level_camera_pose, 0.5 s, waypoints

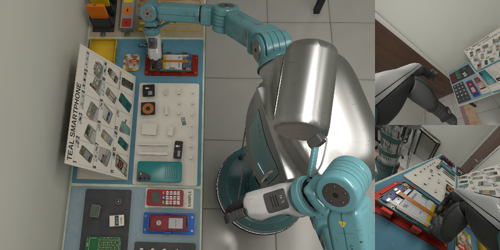R -159 1444 750, 10 100 -1, -12 0 -99, 4, tips 17 33 106, 18 61 108, 7 43 69. L 111 813 99, 0 100 0, 97 0 24, 96, tips 15 12 123, 21 -106 124, 4 -106 125. Base. Camera 2296, -3 95 32, 100 4 0
R460861438510600499488500401004t500500500i500500500m500500500 L528703275500600500597500524096t500500500i500500500m500500500 B500500500

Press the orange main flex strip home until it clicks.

R461859438509600497473500404004i500499500m500500504
